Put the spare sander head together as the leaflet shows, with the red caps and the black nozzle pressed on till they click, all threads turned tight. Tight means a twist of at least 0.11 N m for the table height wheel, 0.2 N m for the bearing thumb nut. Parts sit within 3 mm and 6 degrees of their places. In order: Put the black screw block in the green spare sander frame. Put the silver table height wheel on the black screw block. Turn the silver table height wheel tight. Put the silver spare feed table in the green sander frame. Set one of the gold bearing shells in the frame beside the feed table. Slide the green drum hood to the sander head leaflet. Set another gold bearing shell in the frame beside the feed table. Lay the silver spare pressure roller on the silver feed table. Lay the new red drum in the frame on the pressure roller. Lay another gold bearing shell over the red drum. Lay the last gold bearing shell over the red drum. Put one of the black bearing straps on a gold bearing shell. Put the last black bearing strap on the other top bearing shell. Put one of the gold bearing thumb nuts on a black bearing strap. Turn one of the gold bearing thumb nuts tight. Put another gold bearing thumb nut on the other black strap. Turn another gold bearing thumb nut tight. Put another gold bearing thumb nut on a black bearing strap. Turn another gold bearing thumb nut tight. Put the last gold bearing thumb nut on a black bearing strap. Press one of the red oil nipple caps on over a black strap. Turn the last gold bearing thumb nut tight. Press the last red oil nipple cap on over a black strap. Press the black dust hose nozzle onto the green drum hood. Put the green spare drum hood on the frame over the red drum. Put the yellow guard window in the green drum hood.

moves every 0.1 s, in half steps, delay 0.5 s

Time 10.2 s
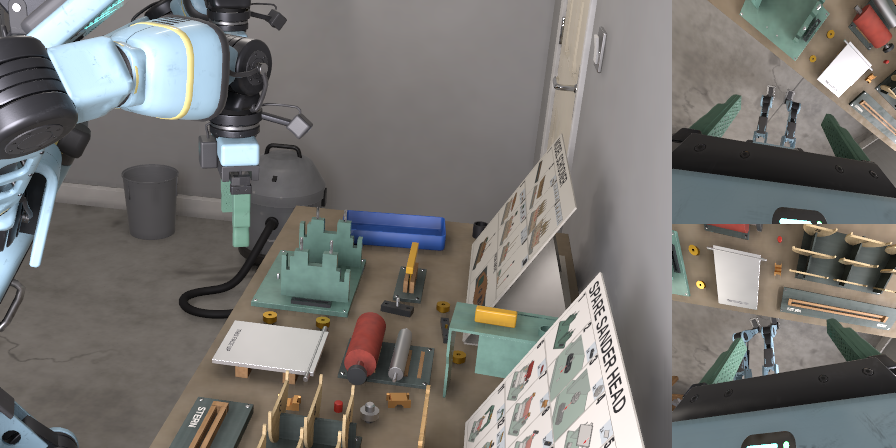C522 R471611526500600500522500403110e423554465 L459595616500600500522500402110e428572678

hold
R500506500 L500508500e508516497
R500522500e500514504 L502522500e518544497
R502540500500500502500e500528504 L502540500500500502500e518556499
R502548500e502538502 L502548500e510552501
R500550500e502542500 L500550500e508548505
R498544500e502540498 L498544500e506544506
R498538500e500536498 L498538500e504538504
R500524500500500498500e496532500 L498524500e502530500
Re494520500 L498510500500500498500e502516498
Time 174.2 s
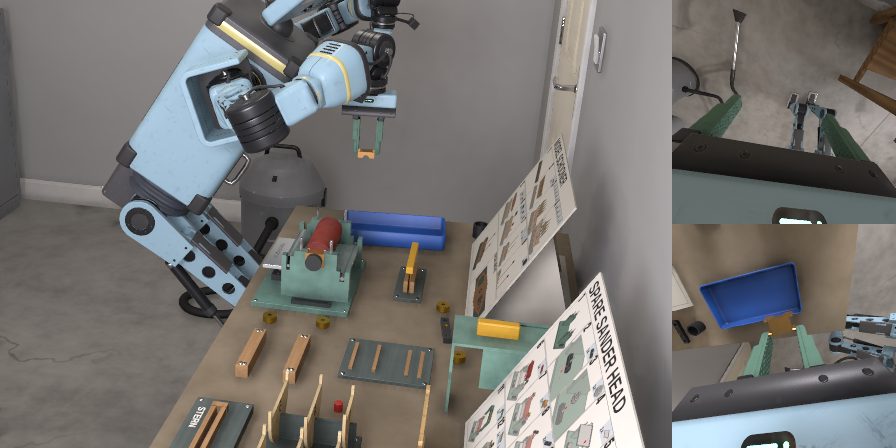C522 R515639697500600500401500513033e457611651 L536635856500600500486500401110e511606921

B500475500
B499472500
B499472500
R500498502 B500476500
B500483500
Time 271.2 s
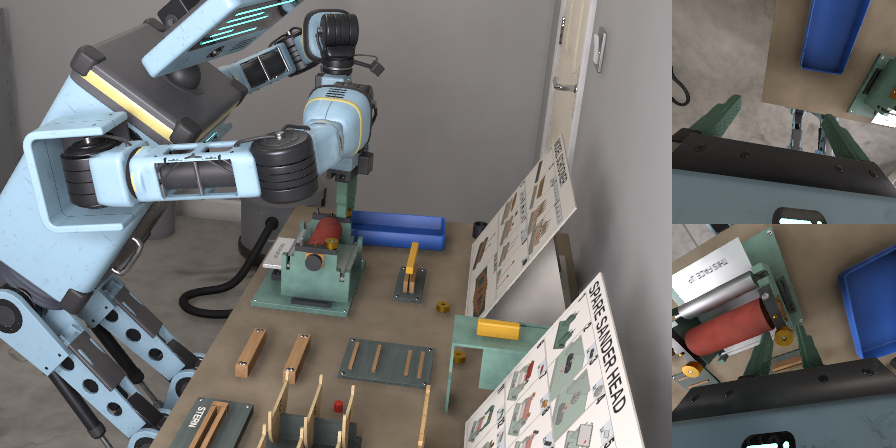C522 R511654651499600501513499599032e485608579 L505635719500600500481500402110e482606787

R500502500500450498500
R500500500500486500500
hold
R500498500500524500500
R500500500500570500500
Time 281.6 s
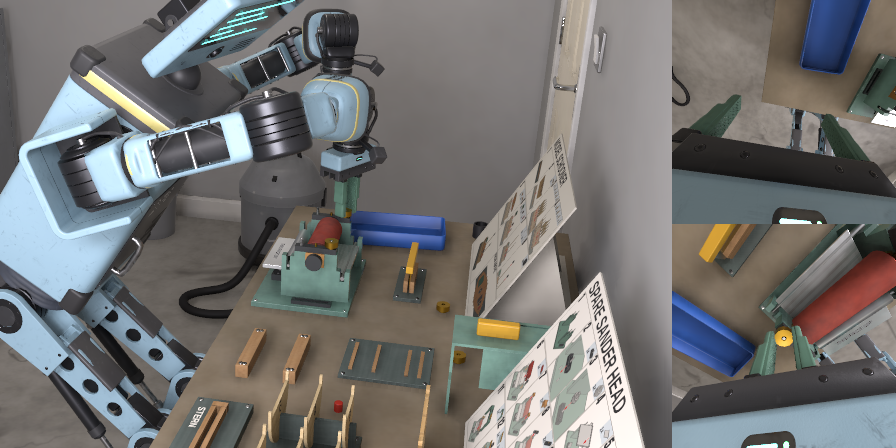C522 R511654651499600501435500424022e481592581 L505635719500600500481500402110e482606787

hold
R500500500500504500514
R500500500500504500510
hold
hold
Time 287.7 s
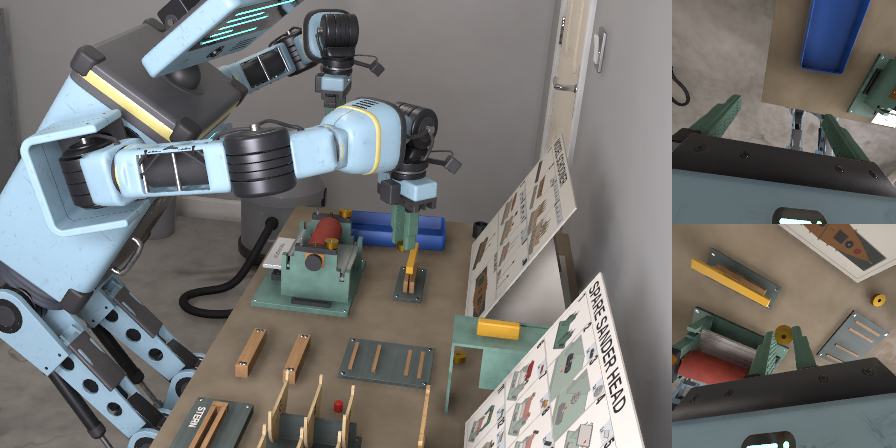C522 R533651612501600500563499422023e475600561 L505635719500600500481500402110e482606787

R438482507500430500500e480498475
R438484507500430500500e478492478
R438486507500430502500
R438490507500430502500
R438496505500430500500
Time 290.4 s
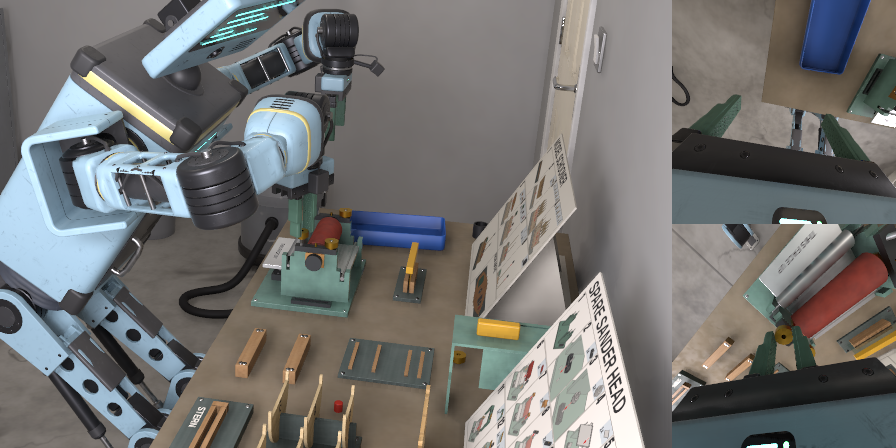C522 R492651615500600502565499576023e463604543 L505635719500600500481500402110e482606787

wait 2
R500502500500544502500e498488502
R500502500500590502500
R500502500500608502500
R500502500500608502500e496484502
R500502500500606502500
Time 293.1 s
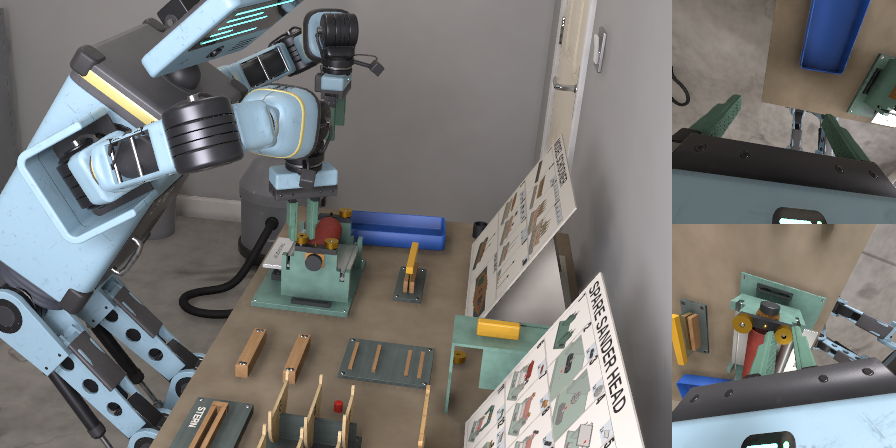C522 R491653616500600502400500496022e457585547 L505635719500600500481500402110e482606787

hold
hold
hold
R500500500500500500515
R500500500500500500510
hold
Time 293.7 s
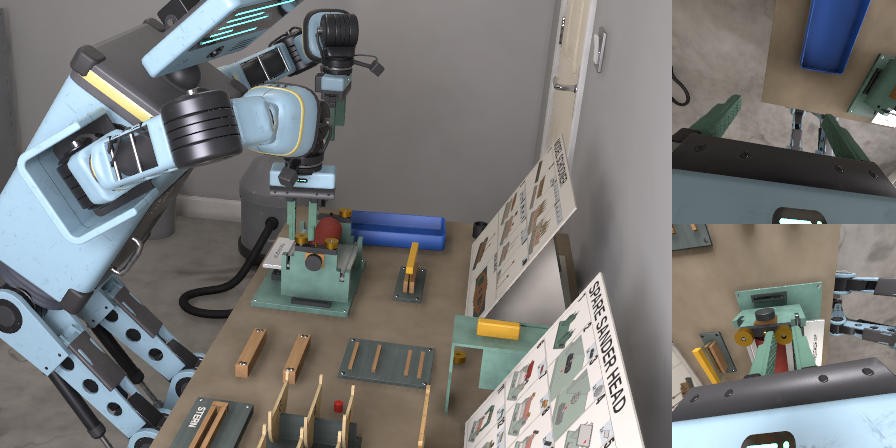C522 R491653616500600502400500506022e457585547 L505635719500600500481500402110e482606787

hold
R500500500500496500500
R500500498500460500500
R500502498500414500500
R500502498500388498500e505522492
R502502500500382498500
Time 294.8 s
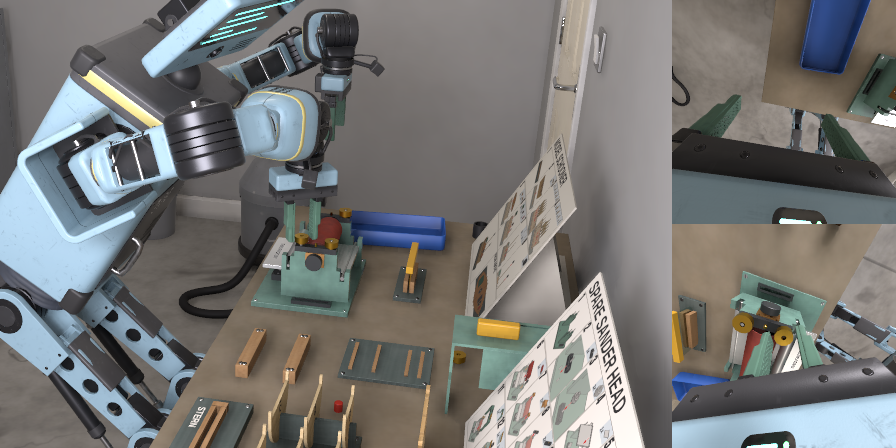C522 R491653616500600502424501435032e459590545 L505635719500600500481500402110e482606787

R500500500500382498500e506518498
R500502500500382498500
R500500500500382498500
R500500500500382498500e504514500
R500500500498382498500
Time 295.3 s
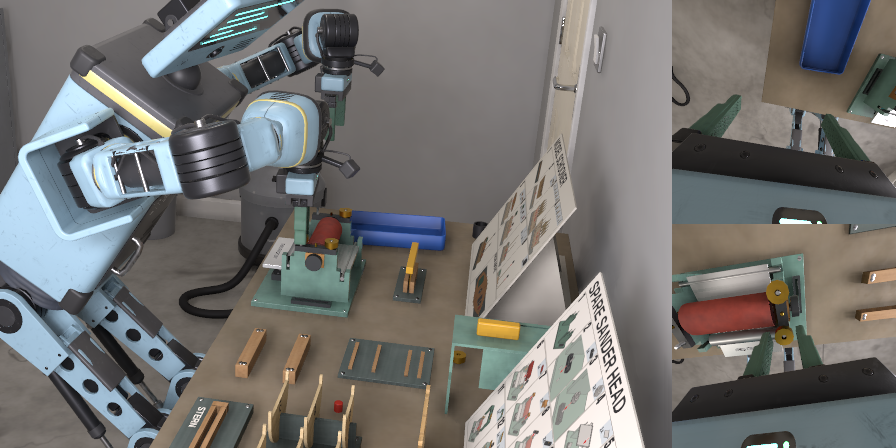C522 R491653616500600502513502401032e461596544 L505635719500600500481500402110e482606787

R500500500498382498500
R500500500500382498500e506518502
R500500500500382498500
R500500500500382498500
R500502500500382498500e504514502
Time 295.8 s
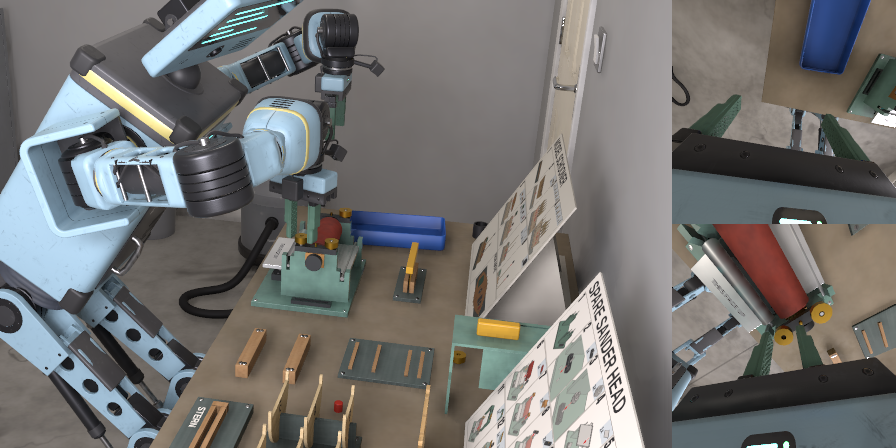C522 R491653616500600502598500479032e462601544 L505635719500600500481500402110e482606787

R500500500498382498500
R500500500498382498500
R500500500500382500500e504516500
R500500500500382500500
R500500500500382498500e504514500
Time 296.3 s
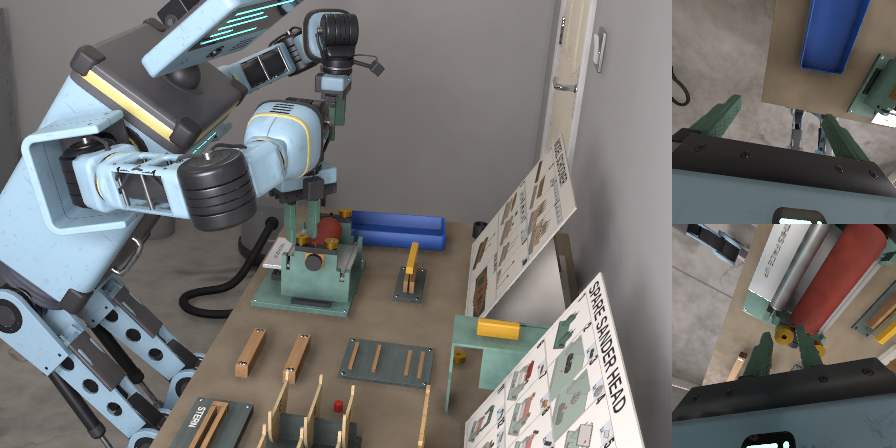C522 R491653616500600502570499571032e463606543 L505635719500600500481500402110e482606787

R500500500500382498500
R500500500500386498484e502512500
R500500500500422498500
R500500500500468500500
hold
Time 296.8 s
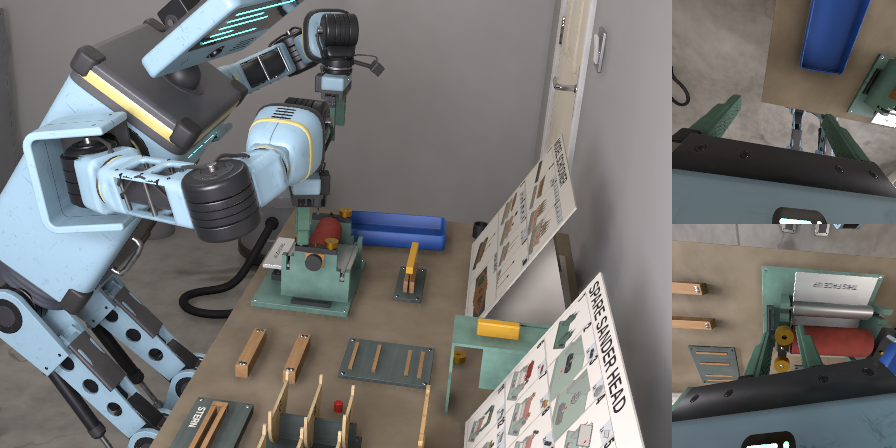C522 R491653616500600501457499590032e465610544 L505635719500600500481500402110e482606787

R500500500500504500500
R500500500500542500500
R500500500500588500490
R500500500500612502500e496482498 Le500500500
R500500500500618502500
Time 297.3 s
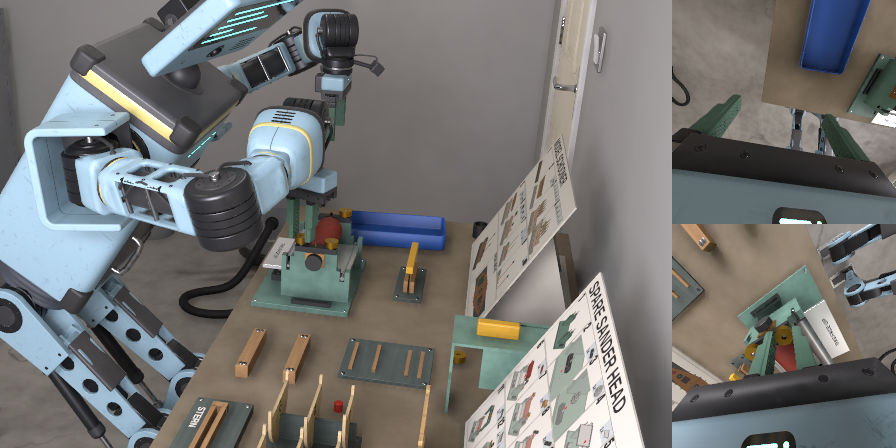C522 R491653616500600501415499552023e465612544 L505635719500600500481500402110e482606787

R500500500500618502500
R500500500502618502500e494486496
R500502500502618502500
R500502500500618502500e496480502
R500502500500620502500
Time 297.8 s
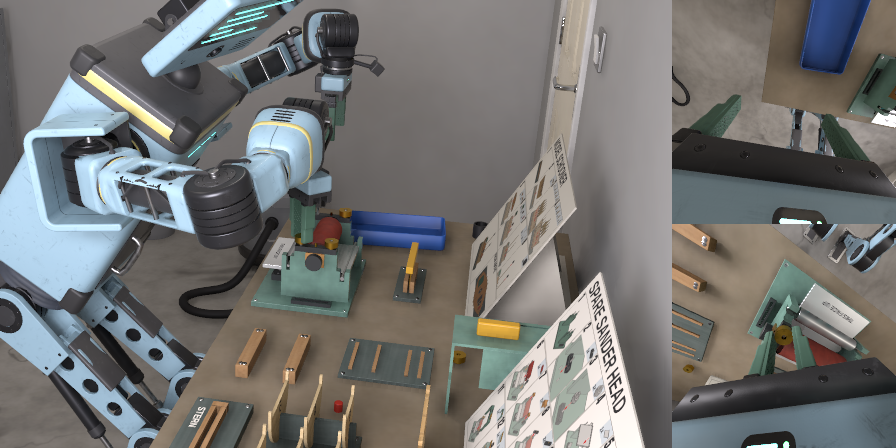C522 R491653616500600501465499593023e465609544 L505635719500600500481500402110e482606787

R500502500500620502500e496482502
R500500500500618502500
R500500500500618502500e494482498
R500500500500618502500
R500502500500618502500e494480500
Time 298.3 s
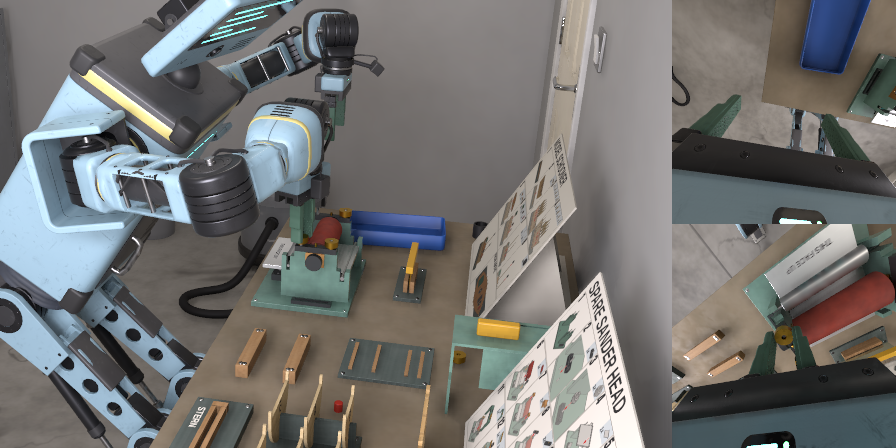C522 R491653616500600501568499573023e463605543 L505635719500600500481500402110e482606787

R500502500500618502500
R500502500502618502500
R500502500502620502500e494482502
R500502500502620502500
R500502500500618502500e494478504
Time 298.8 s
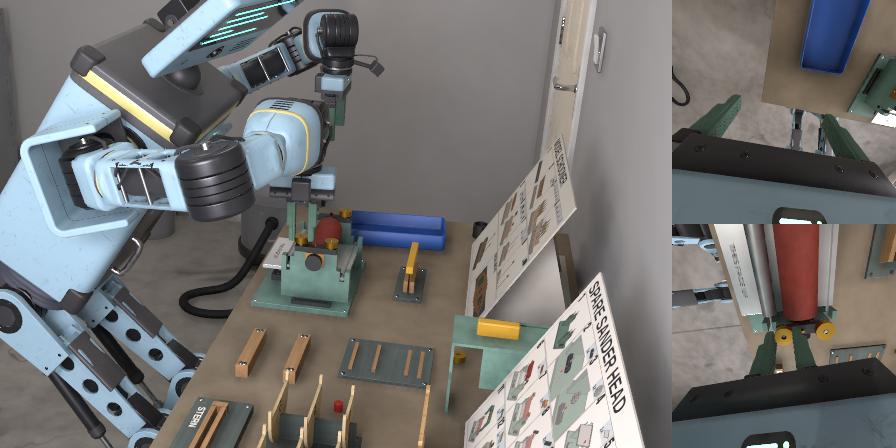C522 R491653616500600501596500470022e462600544 L505635719500600500481500402110e482606787

R500502500500618504500
R500502500502618502500e492476505
R500502500502618502500
R500502500500620502500
R500502498500620502500e492478505
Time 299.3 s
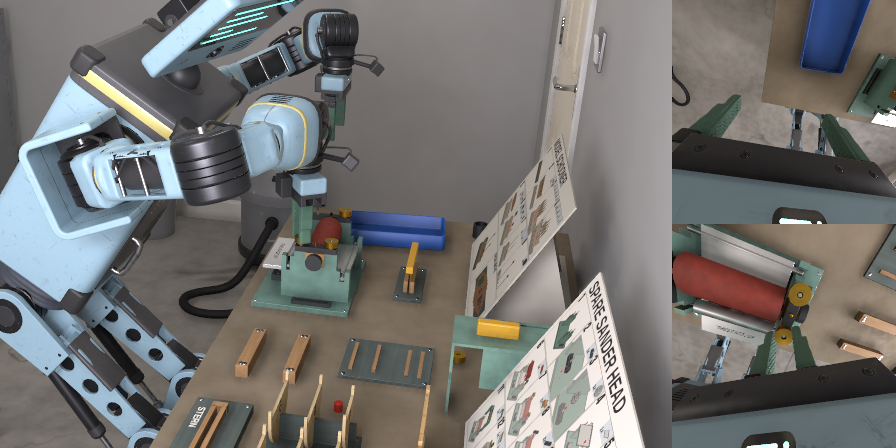C522 R491653616501600501515501401022e460595544 L505635719500600500481500402110e482606787

R500502498500618502500
R500502498500614502500e493476509
R500502498500578500500
R500502498500532500500
hold
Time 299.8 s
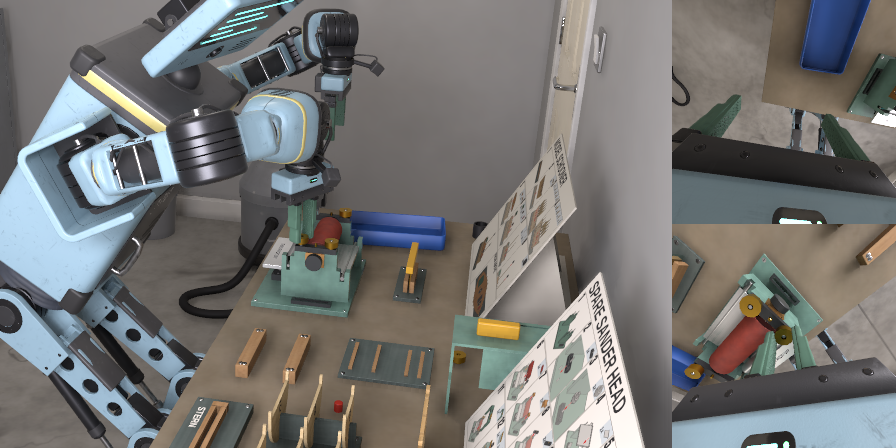C522 R491653616500600501418501443022e459589546 L505635719500600500481500402110e482606787

hold
R500500500500500500500
hold
hold
hold
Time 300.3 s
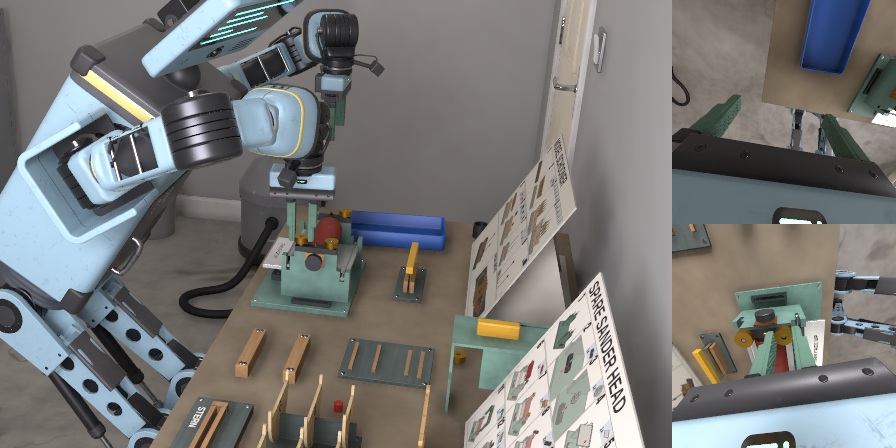C522 R491653616500600502400500509022e457585547 L505635719500600500481500402110e482606787

R500500500500500500514
R500500500500500500510
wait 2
R500500500500498500500
R500500500500468500500e507526489
R500500498500420500500
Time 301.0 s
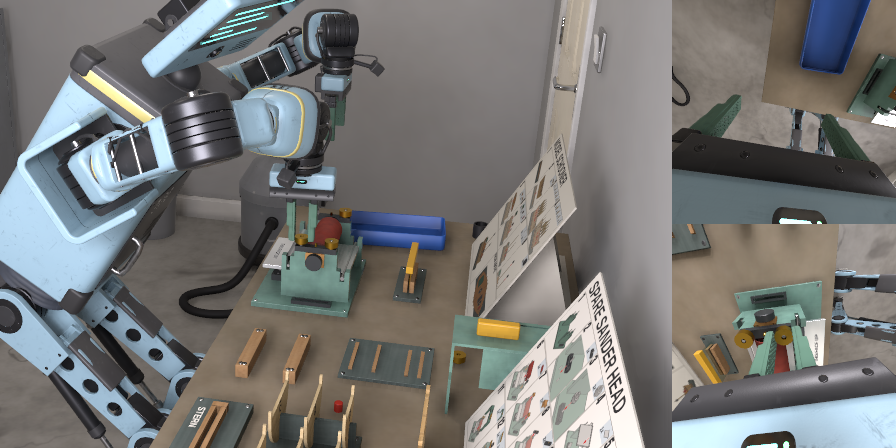C522 R491653616500600502400500509032e457585547 L505635719500600500481500402110e482606787

R502502498500390498500
R500502500500382498500
R500500500498382498500
R500500500498382498500e506516498
R500500500500382498500
R500500500500382500500
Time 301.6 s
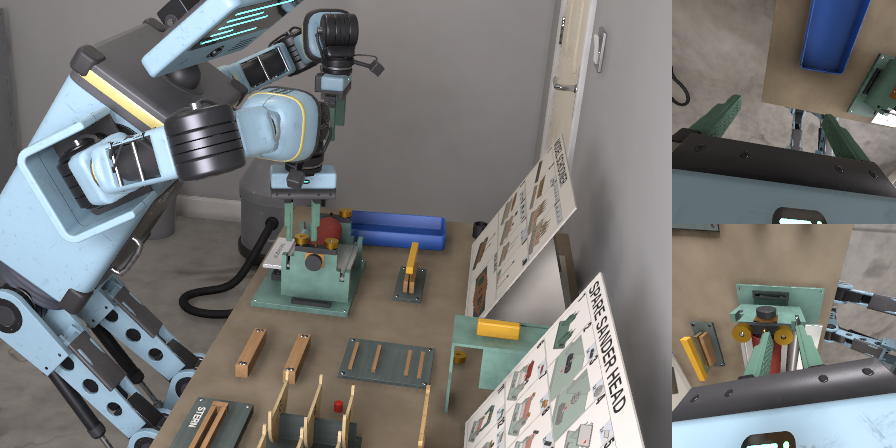C522 R492653615500600502409501459032e459591545 L505635719500600500481500402110e482606787

R500500500500382500500e506518498
R500500502500382498500
R500500500500382498500
R500502500498382498500e506514502
R500500500500384498500
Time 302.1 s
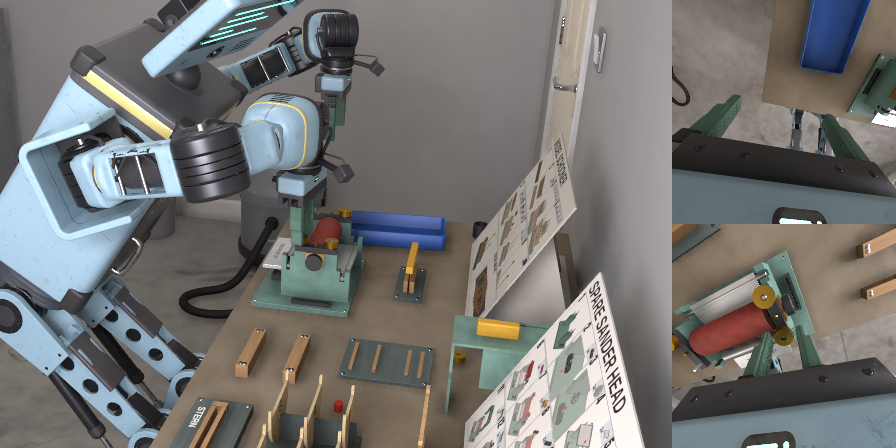C522 R491653616500600502485502401032e461598544 L505635719500600500481500402110e482606787

R500500500500388498500e502508500
R500500500500390498500e500504498
R500500500498386498500
R500500500498382498500e506512504
R500500500500380498500
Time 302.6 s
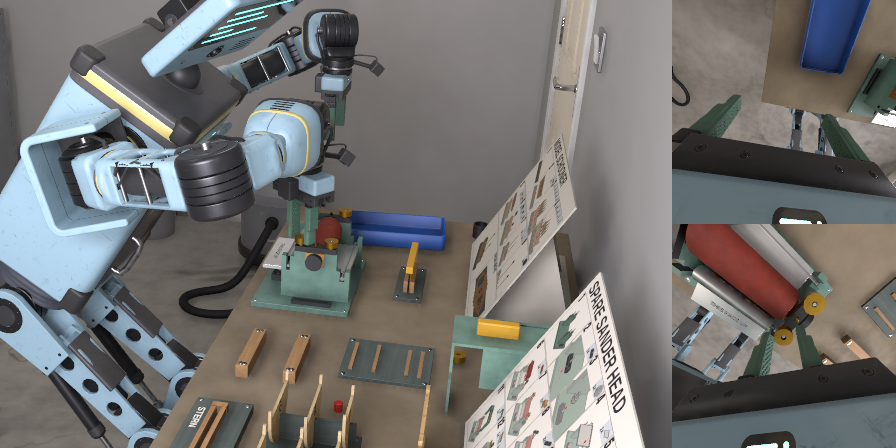C522 R492653616500600501582501443032e462602543 L505635719500600500481500402110e482606787

R500500500500382500500
R500500500500382498500e504516500
R500500500500382498500
R500500500500382498500e504514502
R500502500500382498500
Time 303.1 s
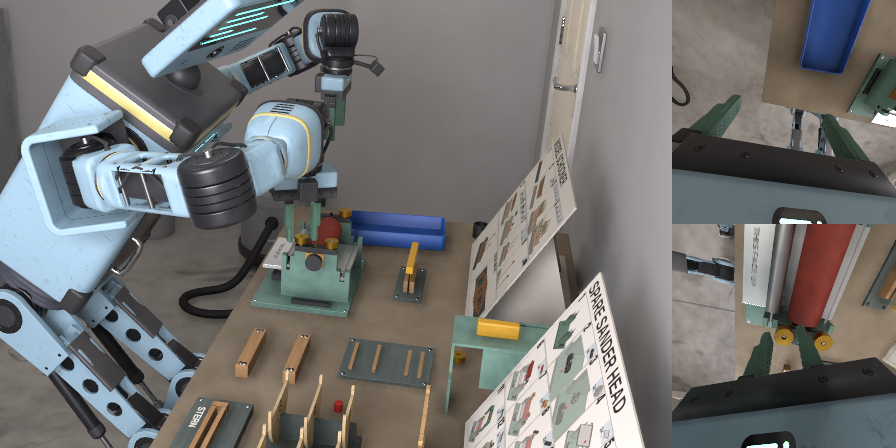C522 R492653616500600501589499545032e463605543 L505635719500600500481500402110e482606787

R500500500500380498500e504512502
R500500500500380498500
R500498500500382498500
R500500500500404498484e502508502
R500502500498450500500
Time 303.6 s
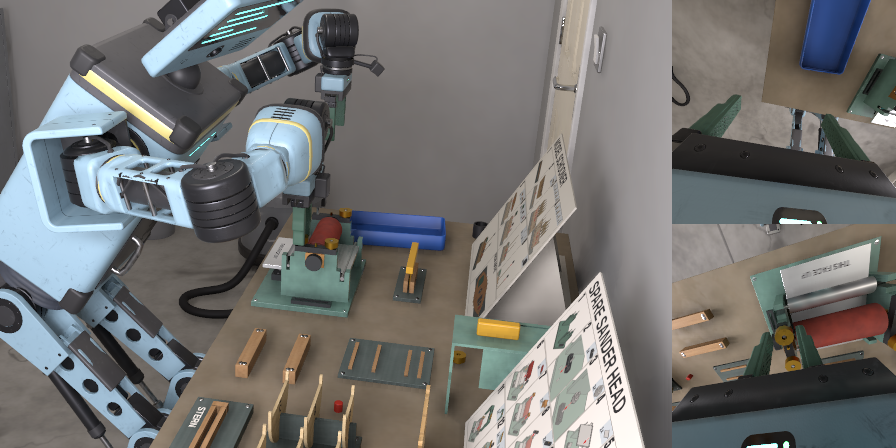C522 R491653616500600502499498600032e465610543 L505635719500600500481500402110e482606787

hold
R500500500500500500500
R500500500500524500500
R500500500500570500500
R500500500500604502490e498486498
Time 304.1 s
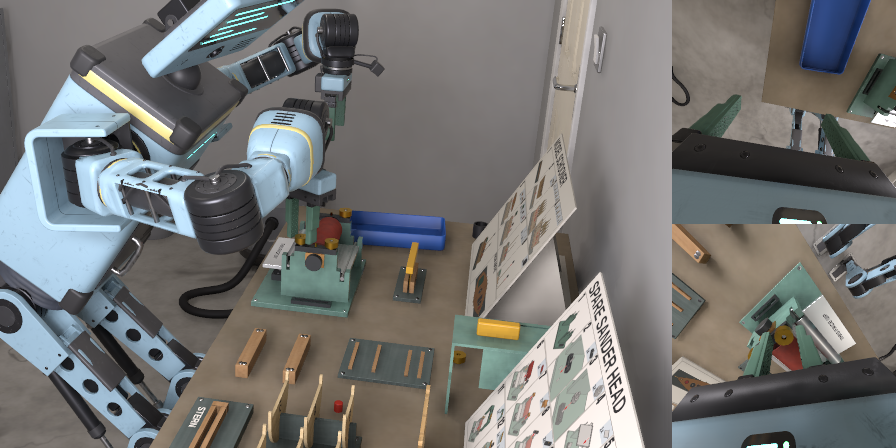C522 R491653616500600502416499554024e465613544 L505635719500600500481500402110e482606787

R500500500502616502500
R500500500502618502500
R500502500500618502500e496484498
R500502500500618502500
R500502500502620502500e494480500
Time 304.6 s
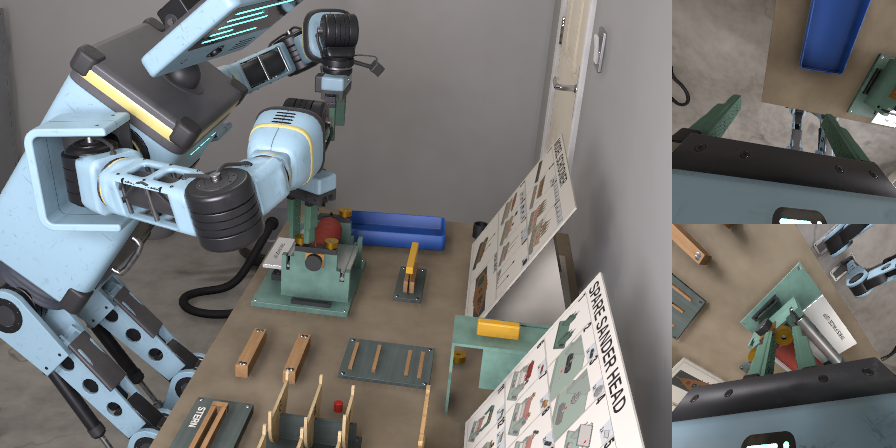C522 R491653616500600501438499578024e465611544 L505635719500600500481500402110e482606787

R500502500502620502500
R500502500500618502500
R500502500500618502500e496484500
R500502500500618502500
R500502500500620502500
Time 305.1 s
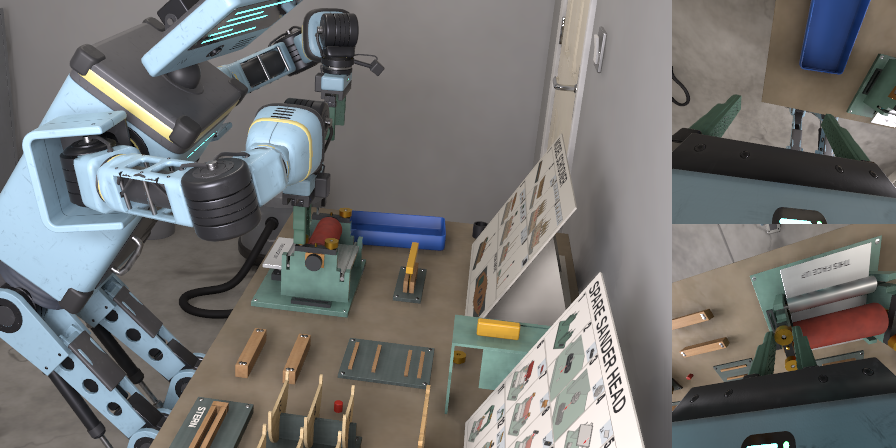C522 R491653616500600501542499591024e464607543 L505635719500600500481500402110e482606787

R500502500500618502500e496482502
R500502500500618502500
R500502500502618502500e494480502
R500502500502620502500
R500502500502618502500e494482502
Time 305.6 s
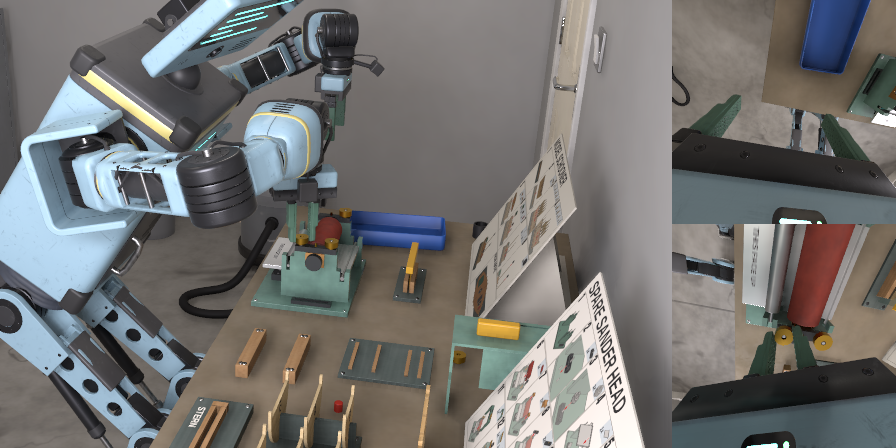C522 R491653616500600501600500501024e463603543 L505635719500600500481500402110e482606787

R500502500502618504500
R500502500502618504500e494480504
R500502500500620502500
R502502500500620502500
R500502500500618502500e492476503
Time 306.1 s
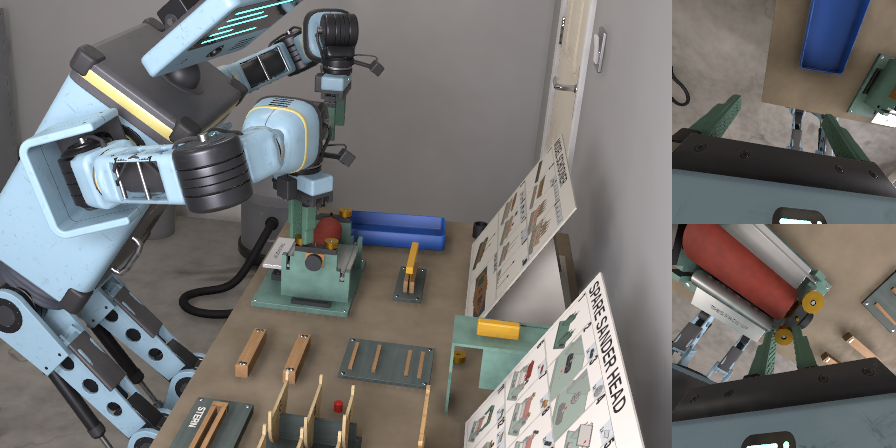C522 R491653616501600501545501411024e461597544 L505635719500600500481500402110e482606787

R500502498500618500500
R500502498500618500500
R500502498500618502500e492478507
R500502498500596502500
R500502498500550502500
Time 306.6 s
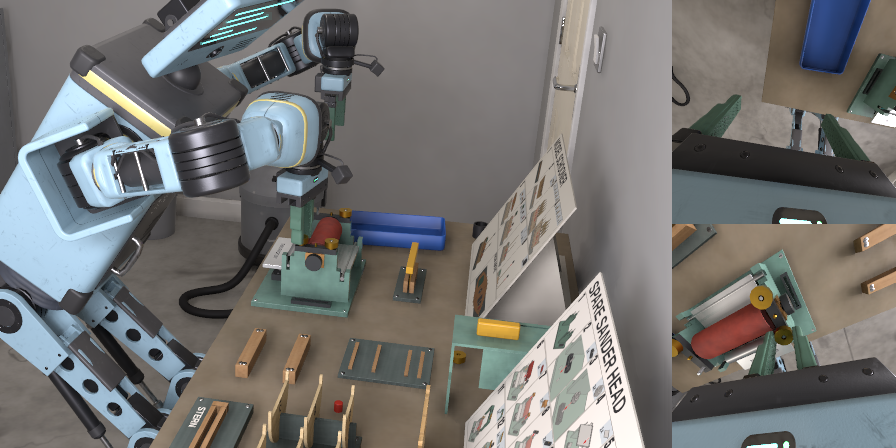C522 R491653616500600501439501421024e460592545 L505635719500600500481500402110e482606787

R500502498500514500500
hold
hold
R500500500500500500500
hold
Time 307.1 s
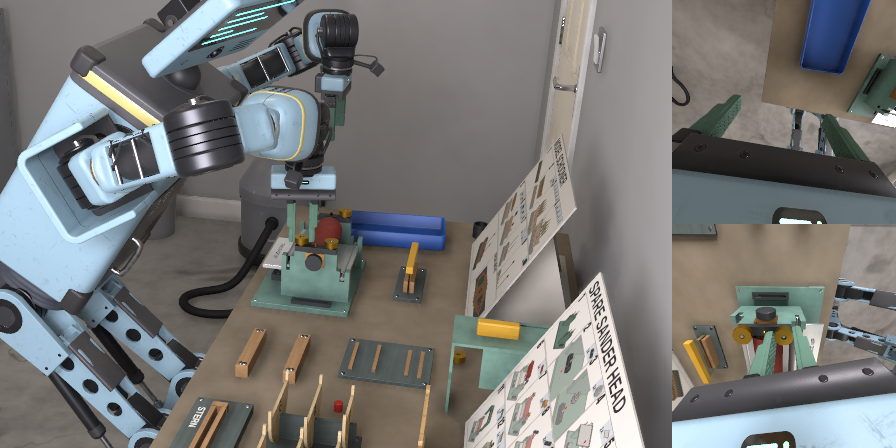C522 R491654616500600502400500507024e458587546 L505635719500600500481500402110e482606787

hold
hold
R500500500500498500515
R500500500500500500509
R500500500500500500500
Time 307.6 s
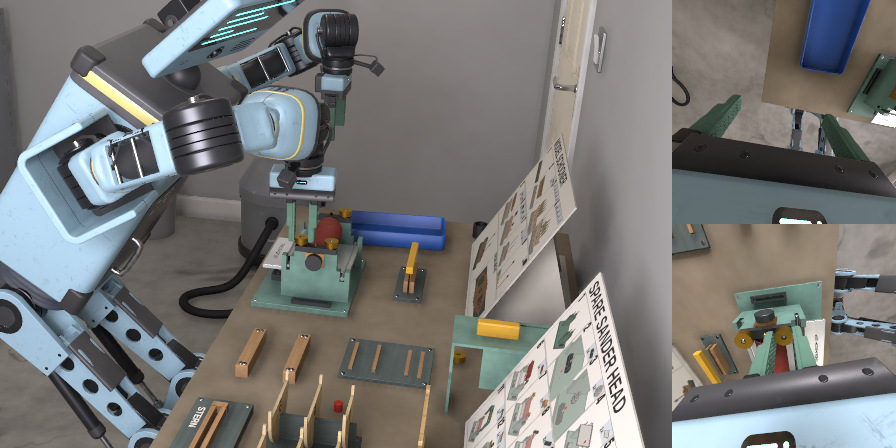C522 R491654616500600502400500509024e458587546 L505635719500600500481500402110e482606787

hold
R500500500500484500500e504514494
R500500500498440500500e514534493
R500502498498400498500
R502502498500384498500
R500500500500382498500e506522496
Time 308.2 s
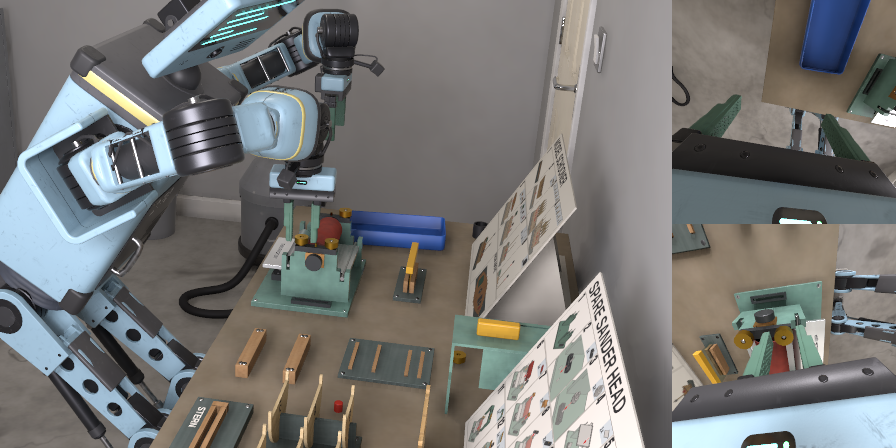C522 R491654616500600502400500509033e458587546 L505635719500600500481500402110e482606787

R500500500500382498500
R500500500500382500500e506518498
R500500500500382500500
R500500500500382498500
R500502500500382498500e504516498
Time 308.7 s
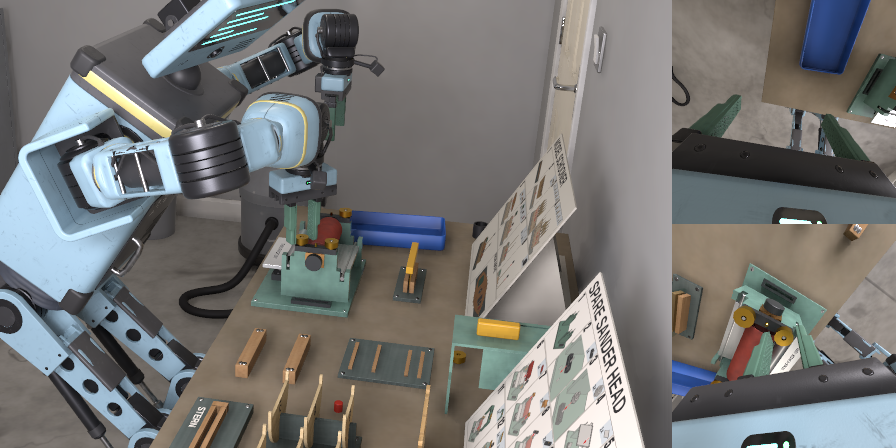C522 R492654616501600501428501430033e460595544 L505635719500600500481500402110e482606787

R500500500498382498500
R500500502498382498500
R500500500500382498500e504514500
R500500500500386498500e500504498
R500500500500390498500
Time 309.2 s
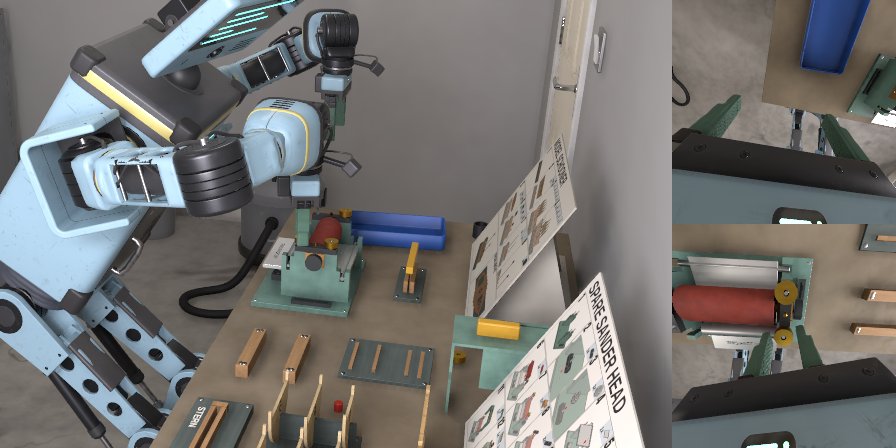C522 R492654615500600502542502409033e462601543 L505635719500600500481500402110e482606787

R500500500500388498500e504510504
R500500500500384498500
R500500500498382498500
R500500500498382498500e506516502
R500500500500382498500
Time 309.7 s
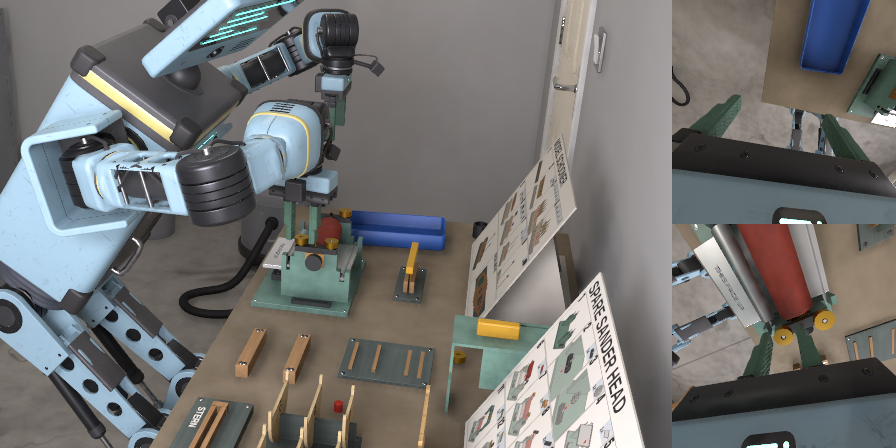C522 R491654616500600502599500483033e463604543 L505635719500600500481500402110e482606787

R500500500500382498500e502514498
R500502500500382498500
R500500500500382498500e504512502
R500500500498380498500
R500500500498382498500e504512502
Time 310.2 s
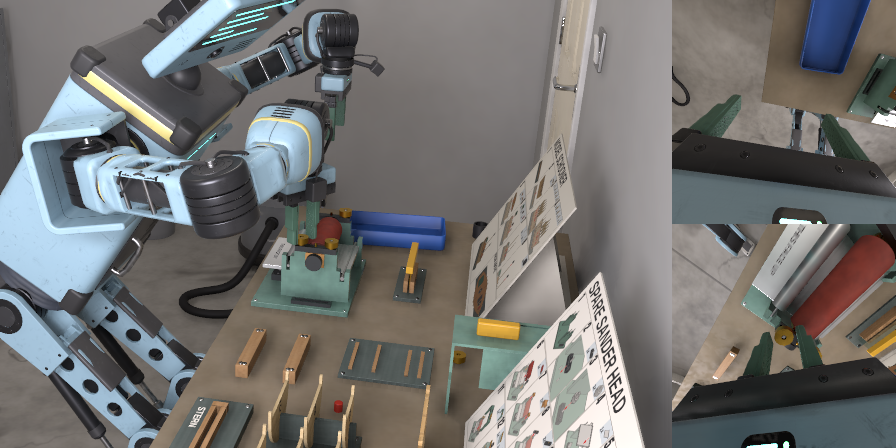C522 R491654616500600502559499581033e464608543 L505635719500600500481500402110e482606787

R500500500500382500500
R500500500500390500484
R500502500500432498500
R500500500500476498500e498496498
R500500500500496500500
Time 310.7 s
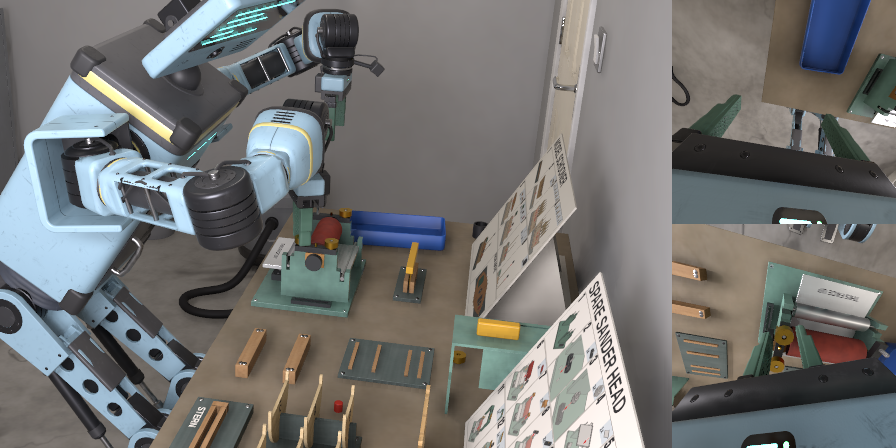C522 R491654616500600501453499588033e465612544 L505635719500600500481500402110e482606787

R500500500500508500500
R500500500500550500500
R500500500500594502490
R500500500500614502500e498484500
R500500500500618502500
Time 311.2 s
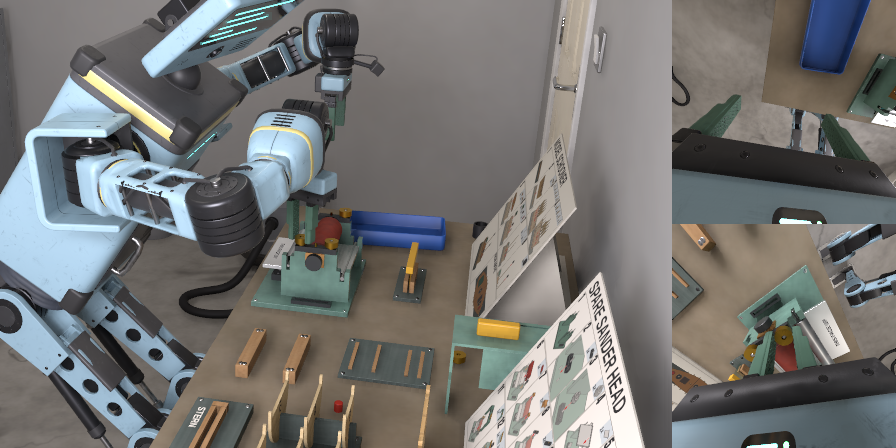C522 R491654616500600501415499553024e465614544 L505635719500600500481500402110e482606787

R500502500502620502500e494484498
R500502500502618502500
R500502500502618502500e494482498
R500502500502618502500
R500502500500620502500
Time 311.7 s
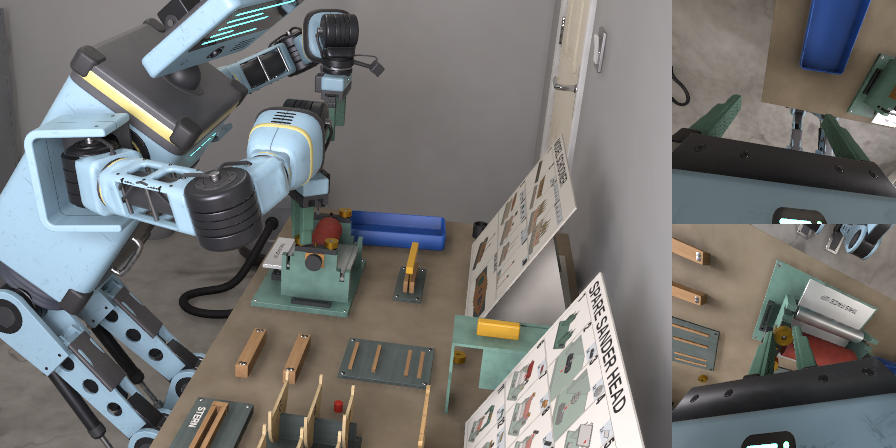C522 R491654616500600501490499600024e465611544 L505635719500600500481500402110e482606787

R500502500500620502500e496484500
R500502500500618502500
R500502500500618502500
R500502500500618502500e496480502
R500502500502618502500
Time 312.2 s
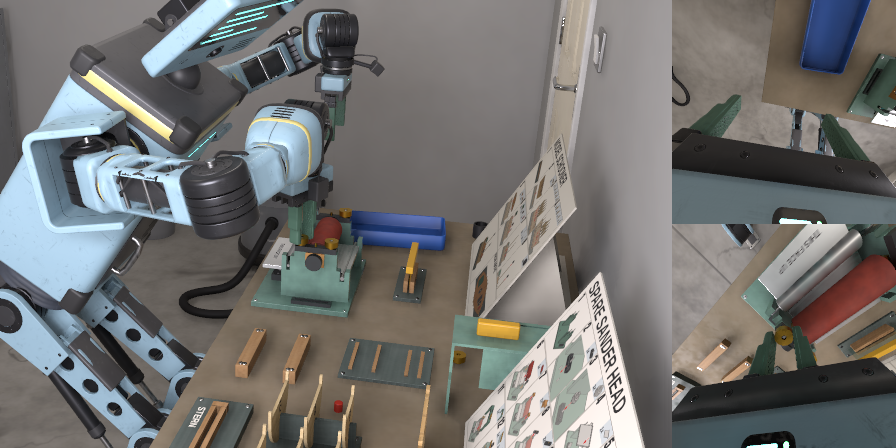C522 R491654616500600501585499552024e464607543 L505635719500600500481500402110e482606787

R500502500502618502500
R500502500502620504500e494482500
R500502500502620504500
R500502500500618502500
R500502500500618502500e496484502
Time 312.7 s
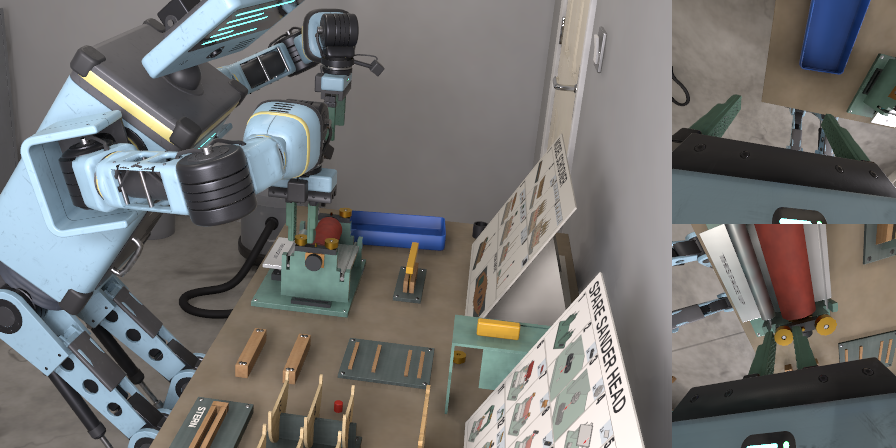C522 R491654616501600501590500456024e462602543 L505635719500600500481500402110e482606787

R500502500502620502500
R500502500502618502500e492478503
R500502500500618502500
R500502500500618502500e492476503
R500502498500618502500
